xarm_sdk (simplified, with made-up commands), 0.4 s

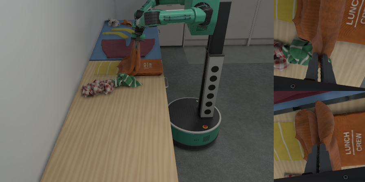R 563 -163 1054, 17 0 -99, -99 1 -17, 3. L 563 73 1053, 18 0 -98, -98 0 -18, 6. Base. Camera 492 1949 1896, 3 -82 -57, -100 -2 -3
right.set_servo_cartesian([563.3, -163.4, 1053.6, -170.1, 0.3, -90.4])
right.set_gripper_position(22)
left.set_servo_cartesian([562.7, 73.1, 1053.1, -169.9, -0.1, -89.8])
left.set_gripper_position(46)
base.move(0.0, 0.0, 0.0)

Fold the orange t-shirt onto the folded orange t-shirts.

right.set_servo_cartesian([560.3, -163.0, 1051.0, -169.8, 0.4, -90.4])
right.set_gripper_position(2)
left.set_servo_cartesian([560.1, 72.7, 1050.0, -169.9, -0.1, -89.8])
left.set_gripper_position(54)
